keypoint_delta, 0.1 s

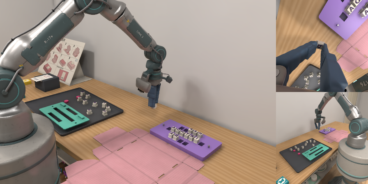R 77 512 1088, -1 100 0, -44 -1 -90, 16. Base. Camera 1371, 1 38 92, 100 -2 0

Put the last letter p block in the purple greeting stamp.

R550500461498500485508501517 B500500500
